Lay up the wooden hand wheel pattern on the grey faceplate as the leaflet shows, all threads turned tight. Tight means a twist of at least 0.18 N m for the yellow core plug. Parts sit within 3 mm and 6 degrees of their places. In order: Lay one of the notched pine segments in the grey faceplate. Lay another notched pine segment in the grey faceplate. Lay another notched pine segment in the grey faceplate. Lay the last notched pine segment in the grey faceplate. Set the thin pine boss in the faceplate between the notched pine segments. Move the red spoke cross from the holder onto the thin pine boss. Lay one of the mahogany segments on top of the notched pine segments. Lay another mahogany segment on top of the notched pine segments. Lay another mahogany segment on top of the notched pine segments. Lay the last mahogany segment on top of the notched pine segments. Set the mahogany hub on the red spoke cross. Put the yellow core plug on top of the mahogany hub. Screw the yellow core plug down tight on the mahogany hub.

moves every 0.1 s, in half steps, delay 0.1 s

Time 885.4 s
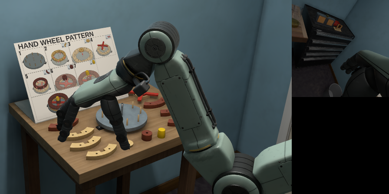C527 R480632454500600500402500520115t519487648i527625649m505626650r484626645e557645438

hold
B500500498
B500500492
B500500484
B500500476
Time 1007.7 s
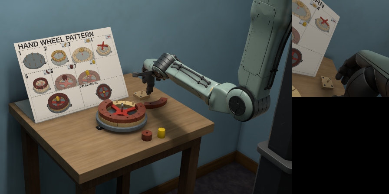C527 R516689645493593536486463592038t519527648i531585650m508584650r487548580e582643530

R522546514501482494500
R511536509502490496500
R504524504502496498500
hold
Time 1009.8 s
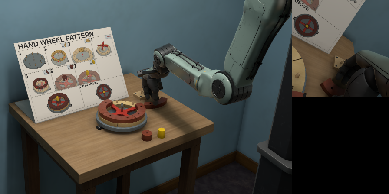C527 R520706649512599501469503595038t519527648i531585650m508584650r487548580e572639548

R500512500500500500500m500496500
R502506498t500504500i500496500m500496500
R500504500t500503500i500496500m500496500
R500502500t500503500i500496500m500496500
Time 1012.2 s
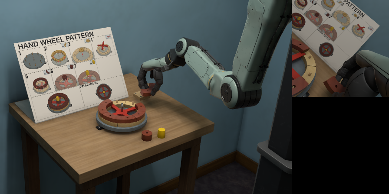C527 R515693645491599510425487565023t519534648i530577649m508577650r487551567e579641544

R489500493502464498500
R489500493502466496500
R489498493504466496500
R489500491502464498500
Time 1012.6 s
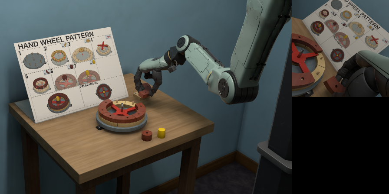C527 R513694644491599510410488541023t519534648i530577649m508577650r487551567e577640549

R489500491502464498500
R489500491502466498500
R489500491502466496500
R489498493502464496500
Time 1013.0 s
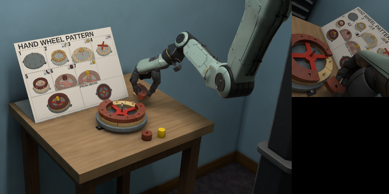C527 R510694641491599510402489515023t519534648i530577649m508577650r487551567e575638556

R489498493502464498500
R489500491504466498500
R489500491504466496500
R489498493502464496500
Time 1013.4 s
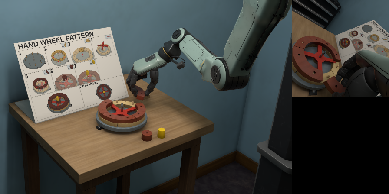C527 R508694640491599510401492487023t519534648i530577649m508577650r487551567e573635562

R489500493502464498500
R487500491502466498500
R487500491502466496500
R489498491504466496500
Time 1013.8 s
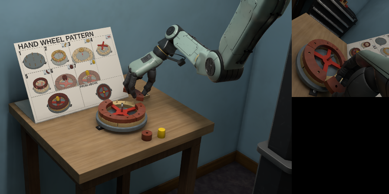C527 R505694638490599509408495461023t519534648i530577649m508577650r487551567e569631569

R489498491504466496500
R489500491502464496500
R489500493502464496500
R489498493504466498500
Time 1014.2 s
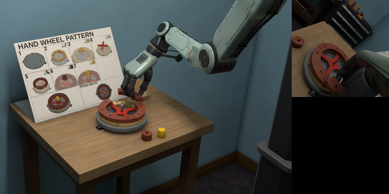C527 R503694636491599509422499437023t519534648i530577649m508577650r487551567e564627576

R487498491504466498500
R489500491502466496500
R489498493502468496500
R491498495504472498500
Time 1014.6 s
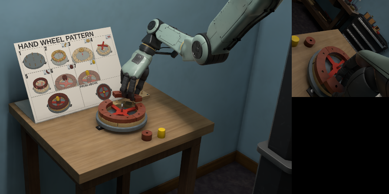C527 R500694634491599509442502419023t519534648i530577649m508577650r487551567e558622581

R493500495502478498500
R496500496500486498500
Rt501529490
hold
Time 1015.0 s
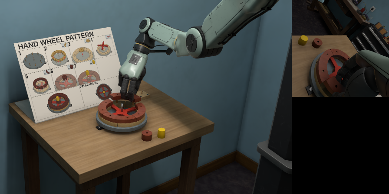C527 R499694633491599509457504410023t519534648i530577649m508577650r487551567e554618584

hold
R502500500500500502500
R502502500
R500506498498500502500
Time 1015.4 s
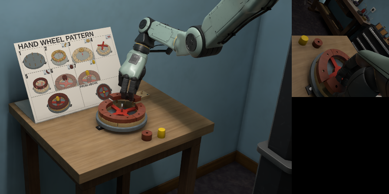C527 R499694633490599509457504410023t518534648i530576649m508577650r487551567e554618584

R500510500
R500512500
R500514500
R500512500
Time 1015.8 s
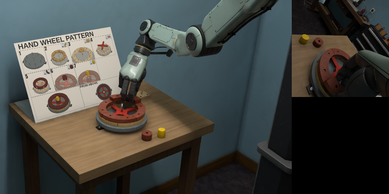C527 R499696633489599508457503410023t518534648i530576649m508577650r487551567e554618585

R500506500
hold
hold
R500504500
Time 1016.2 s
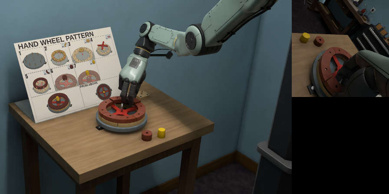C527 R499697633489599508457503410023t518534648i530576649m508577650r487551567e554617585

R500508500
R500508500
R500506500
hold
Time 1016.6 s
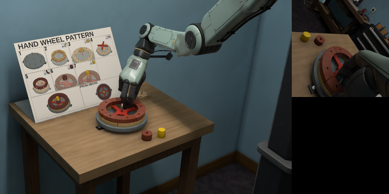C527 R499699633489599508457503410023t518534648i530576649m508577650r487551567e553617586

hold
Rt501515496i499493498m500492497
R500500500t501500500i500499500m500499500
Rt500499500i500501500m500501500
hold
R500500500t500500499i500501500m500501500
Ri500501500m500501500
Rt500496500i500505500m500505500r500500501
Rt500495501i500506500m500506500r500498506
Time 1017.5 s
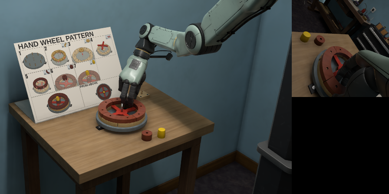C527 R499699633489599508457503410029t519531648i530579650m508580650r487551567e553617586

Rt501496501m500504500r500499506
Rt501499500r500499506
R500498500t501499500i500503500m500501500r500499506
R500490500t500496500i500507500m500504500r500499505
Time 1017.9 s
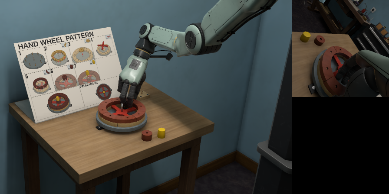C527 R499699633489599508457503410038t519528649i530584650m508585650r487550574e553617586

R502482498500500502500i500505500r500499504
R505474487502500504500m500503500
R509472473503500506500
R518482456503498508500
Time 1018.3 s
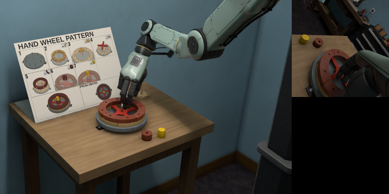C527 R499694631487599509457503410046t519524649i530589650m508589650r487548579e555620582

R524494441503498512500
R525500431504498516500
R528502423504498516500
R532502416506496516500
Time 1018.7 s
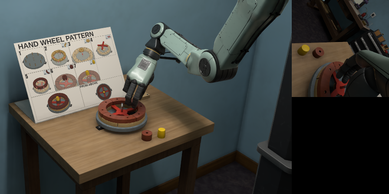C527 R504692618477597512458502409047t519524649i530589650m508589650r487548579e564632567

R535502412506496518500
R535506410504498518500
R531514412503498514500
R526522423503496508500
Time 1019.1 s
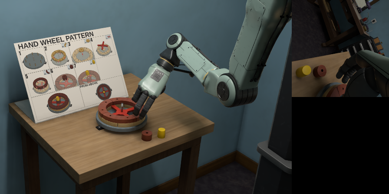C527 R511693599465592516459500409047t519524649i530589650m508589650r487548579e576641546

R520532444
R512536465
R504530483
R502518496
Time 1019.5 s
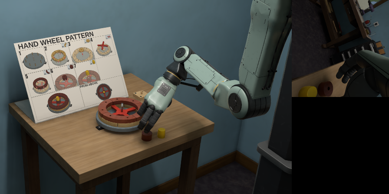C527 R515699588463591516461501408047t519524649i530589650m508589650r487548579e583643532

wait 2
R500500500
hold
R500502500
R500504500
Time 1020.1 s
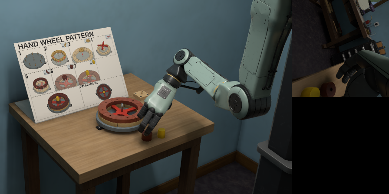C527 R515701588463592516461500408047t519524649i530589650m508589650r487548579e583643532

R500510500500500502500
R500520500
R500526500
R500524500
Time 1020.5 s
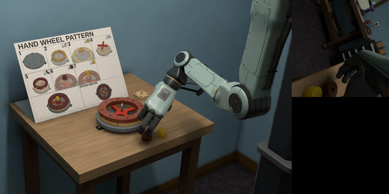C527 R515704588462591516461500408047t519524649i530589650m508589650r487548579e583643532

R500522500
R500516500
R500510500
hold
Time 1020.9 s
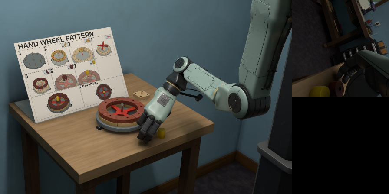C527 R515708588462591516461500408047t519524649i530589650m508589650r487548579e582643533

hold
Rt500504500i500498500m500497500
Rt500506500i500496500m500494500
hold
Rt500504500i500496500m500494500
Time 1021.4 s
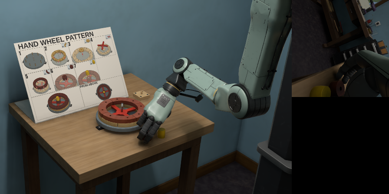C527 R515709588462591516461500408041t519527649i530588650m508586650r487548579e582643533

Rt500504500i500496500m500494500
Rt500504500i500496500m500494500
Rt500499500i500496500m500499499
Ri500496500m500500499
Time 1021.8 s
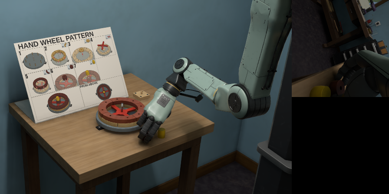C527 R515709588462591516461500408032t519530649i530583650m508580651r487548579e582643533

Ri500496500
Ri500496500
Rt500501500i501500500
Rt501507499i500499500m500497499
